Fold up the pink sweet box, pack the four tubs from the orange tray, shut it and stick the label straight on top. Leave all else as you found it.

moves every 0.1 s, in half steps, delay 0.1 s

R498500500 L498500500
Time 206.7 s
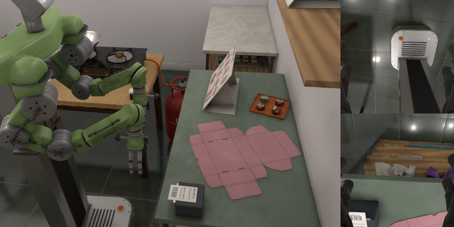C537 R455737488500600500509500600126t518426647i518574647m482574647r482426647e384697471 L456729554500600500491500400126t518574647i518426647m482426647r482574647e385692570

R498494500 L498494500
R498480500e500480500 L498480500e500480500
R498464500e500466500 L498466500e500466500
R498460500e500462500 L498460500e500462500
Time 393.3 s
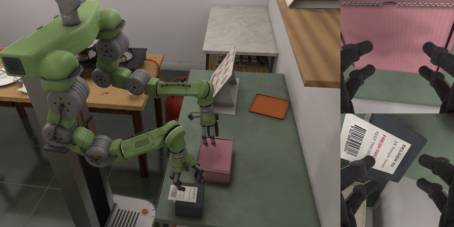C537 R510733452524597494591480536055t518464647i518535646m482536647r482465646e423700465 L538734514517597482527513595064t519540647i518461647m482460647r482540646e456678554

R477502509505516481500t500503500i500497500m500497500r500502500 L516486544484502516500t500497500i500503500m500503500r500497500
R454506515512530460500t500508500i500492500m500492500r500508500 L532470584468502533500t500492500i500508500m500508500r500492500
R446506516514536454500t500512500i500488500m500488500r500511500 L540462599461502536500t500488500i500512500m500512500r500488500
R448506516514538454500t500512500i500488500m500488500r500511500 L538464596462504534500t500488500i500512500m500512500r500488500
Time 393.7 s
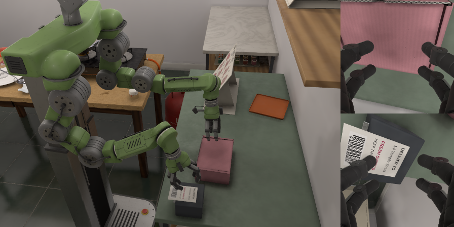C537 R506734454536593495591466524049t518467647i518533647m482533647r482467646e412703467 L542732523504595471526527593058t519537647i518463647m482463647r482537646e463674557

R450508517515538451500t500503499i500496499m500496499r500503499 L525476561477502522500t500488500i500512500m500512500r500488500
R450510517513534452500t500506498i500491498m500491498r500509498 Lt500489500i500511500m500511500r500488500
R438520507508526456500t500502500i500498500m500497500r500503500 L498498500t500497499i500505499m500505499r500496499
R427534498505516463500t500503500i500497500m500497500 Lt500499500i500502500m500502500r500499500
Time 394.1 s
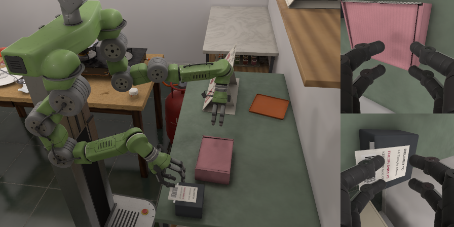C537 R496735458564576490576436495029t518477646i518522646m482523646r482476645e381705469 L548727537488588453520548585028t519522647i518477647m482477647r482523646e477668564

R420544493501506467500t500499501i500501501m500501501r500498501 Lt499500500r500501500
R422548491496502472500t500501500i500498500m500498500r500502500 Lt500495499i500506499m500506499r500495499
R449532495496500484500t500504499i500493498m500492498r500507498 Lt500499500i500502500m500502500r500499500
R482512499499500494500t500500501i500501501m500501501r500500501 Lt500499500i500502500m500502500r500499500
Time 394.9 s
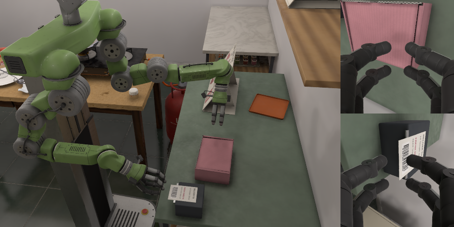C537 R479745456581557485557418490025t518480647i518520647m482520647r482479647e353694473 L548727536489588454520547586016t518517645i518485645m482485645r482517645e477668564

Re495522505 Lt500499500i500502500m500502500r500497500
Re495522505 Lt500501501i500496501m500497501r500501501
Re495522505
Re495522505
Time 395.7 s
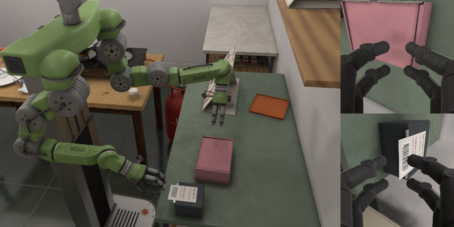C537 R479745456581557485557418490026t518479647i518521647m482521647r482479647e353694473 L548727536489588454521547586020t518518647i518482646m482483646r482518646e478674564

Re497524505
Re497524505
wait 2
R512514496
R525526494500498500500
R532524495
R530514496
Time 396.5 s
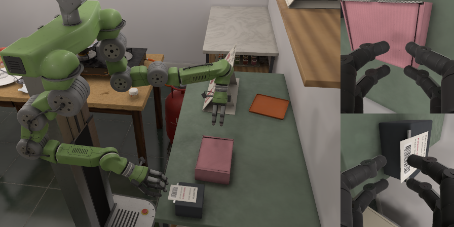C537 R482748455581557486557418490026t518479647i518521647m482521647r482479647e356697474 L548727536489588454521547586020t518518647i518482646m482483646r482518646e478674564

R528506496
R525502494
R514500496
R504500499
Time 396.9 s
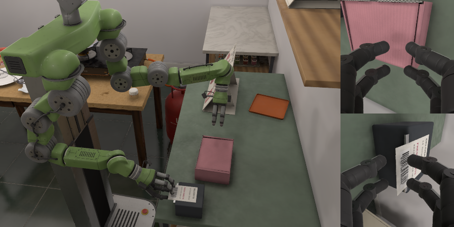C537 R489750454581557486557418490026t518479647i518521647m482521647r482479647e363701474 L548727536489588454521547586020t518518647i518482646m482483646r482518646e478674564

hold
hold
Rt500503500i500497500m500497500r500503500
Rt500505500i500495500m500495500r500505500
Rt500505500i500495500m500495500r500506500
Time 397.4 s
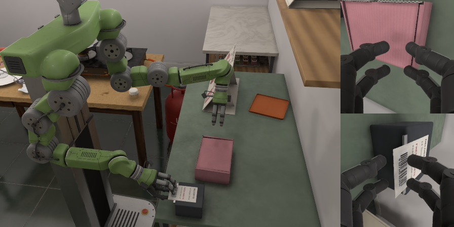C537 R490750454581558486557418490025t518479647i518521647m482520647r482479647e364702473 L548727536489588454521547586020t518518647i518482646m482483646r482518646e478674564

Rt500505500i500495500m500495500r500506500
Rt500505500i500495500m500495500r500506500
Rt500505500i500495500m500495500r500506500
Rt500505500i500495500m500494500r500506500
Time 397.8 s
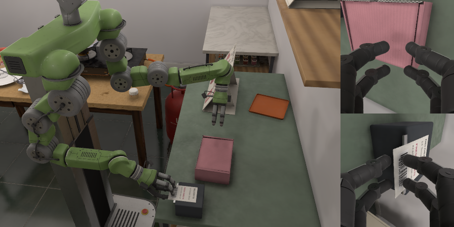C537 R490750454581558486557418490012t518486647i518515647m482514647r482486647e364702473 L548727536489588454521547586020t518518647i518482646m482483646r482518646e478674564

Rt500505500i500495500m500494500r500506500
Rt500505500i500495500m500494500r500506500
Rt500505500i500494500m500499500
Rt500504498i500494497m500493497r500506497
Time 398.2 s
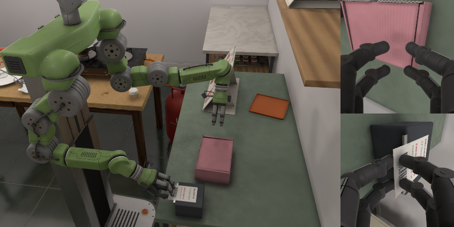C537 R489750454581558486557418490003t518491647i518510647m482510648r482492647e363702474 L548727536489588454521547586020t518518647i518482646m482483646r482518646e478674564

Rt500508495i500488493m500486493r500512493
Rt500511493i500482490m500481490r500516490
Rt500510495i500483492r500515492
Rm500483492
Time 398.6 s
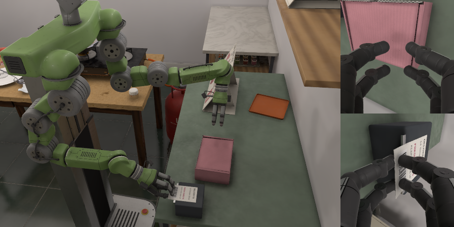C537 R490750454581557486556418490000t518494646i518509646m482509647r482495646e363702474 L548727536489588454521547586020t518518647i518482646m482483646r482518646e478673564

hold
hold
Rt500508496
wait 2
R496502501
R494488501
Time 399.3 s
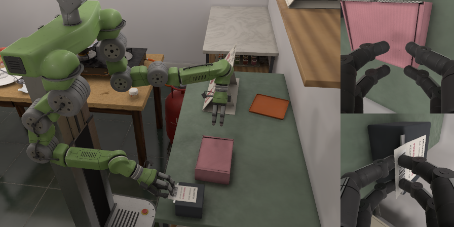C537 R490750454581557486556418490000t518495645i518508646m482508646r482495646e363702474 L548727536489588454521547586020t518518647i518482646m482483646r482518646e478674564

R492470501e492498501
R488452502
R484434502
R482426503
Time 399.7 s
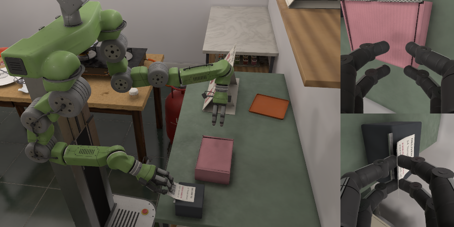C537 R488742454581558486557418490000t518495645i518506646m482507646r482496645e362701474 L548727536489588454521547586020t518518647i518482646m482483646r482518646e478674564

R484422504
R492424513
R504434526
R539460547500502500500
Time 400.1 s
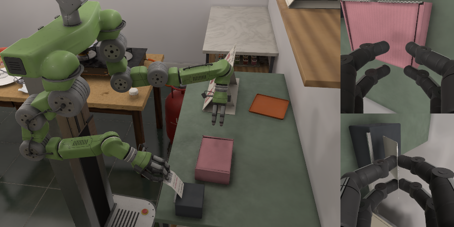C537 R486726457581558486557418490000t518495645i518506646m482507646r482496645e359697472 L548727536489588454521547586020t518518647i518482646m482483646r482518646e478674564

R574486568
R592496578500504498500t500507497i500486493m500484492r500512494
R594498579
R595498581500502500500
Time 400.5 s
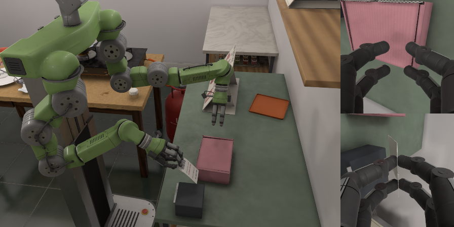C537 R502722471581557484556418489000t518495645i518506646m482507646r482496645e377705458 L548727536489588454521547586020t518518647i518482646m482483646r482518646e478674564

R593496582500502500500
R589496582500502500500
R588498580502502502500
R592500578502502502500
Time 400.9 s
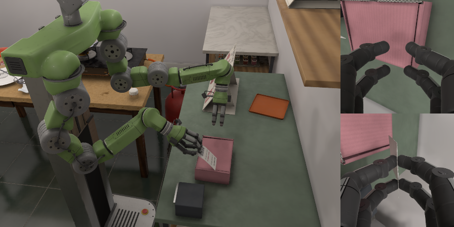C537 R523722489580557482556418488000t518495645i518506646m482507646r482496645e404710465 L548727536489588454521547586020t518518647i518482646m482483646r482518646e478674564

R585500575502502500500
R551508561
R516514542500500500500
R497510521
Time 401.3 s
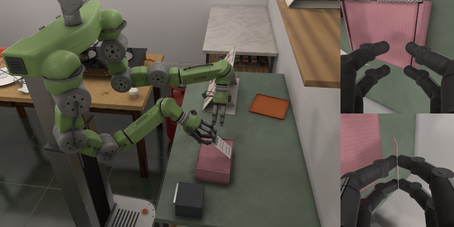C537 R538723504580557480556418487000t518495645i518506646m482507646r482496645e424708477 L548727536489588454520547586020t518518647i518482646m482483646r482518646e477674564

hold
R495500497502498500500
hold
hold
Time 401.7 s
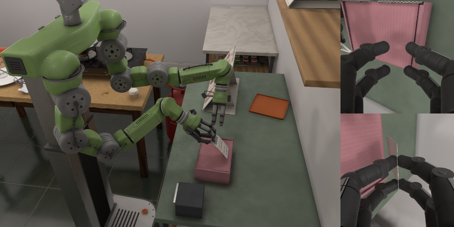C537 R538724506580557481556418487000t518495645i518506646m482507646r482496645e425708478 L548727536489588454521547586020t518518647i518482646m482483646r482518646e477674564

hold
hold
hold
hold
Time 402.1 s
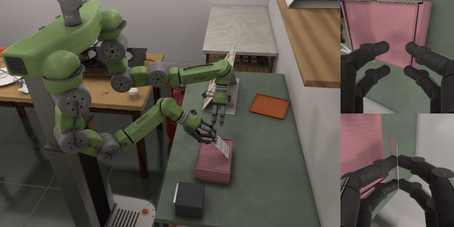C537 R538724506580557481556418487000t518495645i518506646m482507646r482496645e425709478 L548727536489588454520547586020t518518647i518482646m482483646r482518646e478674564

hold
hold
R498518498e495488497
R496538499e491492495
R490542499500500502500e491502495
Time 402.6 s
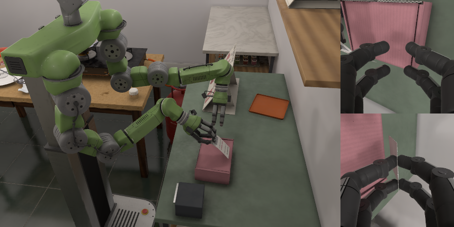C537 R538726506580557481556418487000t518495645i518506646m482507646r482496645e424708477 L548727536489588454520547586020t518518647i518482646m482483646r482518646e478673564

R484536500501500504500e493508497
R482530503501500506500e493504497
R480528503503500508500e495502497 L497502492
R480528503503500510500e498500498 L502516457496500501500
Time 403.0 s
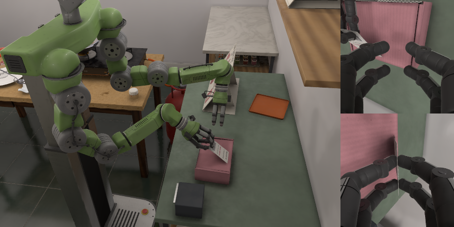C537 R536734506578560481558420487000t518495645i518506646m482507646r482496645e422708476 L548727536489588454520547586020t518518647i518482646m482483646r482518646e478673564

R484526502504500512500m500483491r500511495e500502500 L506532418494500501500e508506489
R488528502504500512500e504500501 L508540400492500501500e518518467
R490526499501500510500 L508540398492500501500
R492524499501500510500 L499540411
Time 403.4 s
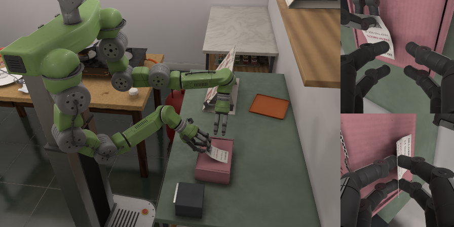C537 R532741507573566483564425485000t518495645i518506646m482507646r482496645e422708476 L549733522488586451520551584020t518518647i518482646m482483646r482518646e480675559

R494518501503500510500 L492538430498498498500
R494510501 L489538453498498498500
R496502501 L490536471
L494534487
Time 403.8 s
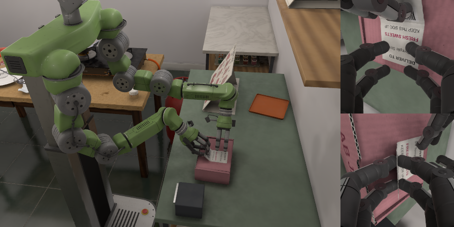C537 R531745507569571483569429484000t518495645i518506646m482507646r482496645e423708476 L549742506487585449520553583020t518518647i518482646m482483646r482518646e481680553

L495530497
L496520501
Lt500505502r500504502
Lt500507503r500506503
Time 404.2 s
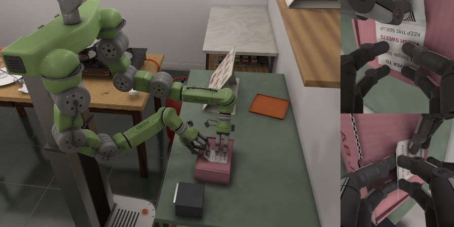C537 R531745507569571483569429484000t518495645i518506646m482507646r482495645e423708476 L549747505488585448520553582015t518513644i518482646m482483646r482513644e482682553

Lt500509503r500508503
Rt500505498i500489495m500487494r500509497 Lt500510504r500509504
R498496500t500502499i500496498m500496498r500503499 Lt500511504r500510504
R498494500t500499500i500501500m500501500r500499500 Lt500512504r500511504
R496492501t500499500i500502500 Lt500513504r500512504
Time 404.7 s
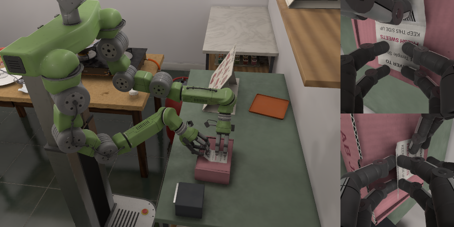C537 R531745507569571483569429484000t518494646i518506646m482507646r482495646e423708476 L549746505489585448520553582015t519513645i518482646m482483646r482513645e482682553

R496490501t500498500i500502500m500502500r500498500 Lr500512504
R496488501t500498499i500503500m500503500r500498499 Lt500514505r500513504
R494488501t500495499i500506500m500506500r500494499 Lt500515505r500514504
R494490501t500490499i500511501m500511500r500488499 Lt499516505r500515504
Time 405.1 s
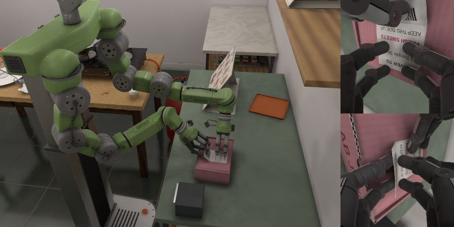C537 R531744507569571483569429484004t518489647i518509646m482510646r482490647e423708476 L549746505489585448520553582016t519514645i518482646m482483646r482514645e481682553

Rt500490499r500488498 Lt499516505r500515504
Rt500492499r500490498 Lt499517505r500516504
Rt500495499i500503500 Lt499517505
Rt500498499 Lt499518505r500517504
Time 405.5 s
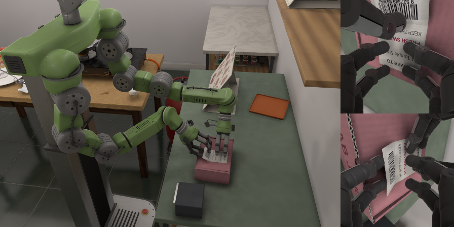C537 R531744507569570483568429484026t518477646i518519647m482519646r482478647e423708476 L549746504488585448520553582017t519515645i518482646m482483646r482515646e482682553

Rt500503499i500494498m500496499r500504498 L494518499
Rt500509498i500488496m500489497r500512497 Lt499518505r500517504
Rt500513496i500483493m500484494r500518494 Lr500517504
Rt500510497i500487495r500515495 Lt498518504r500517504
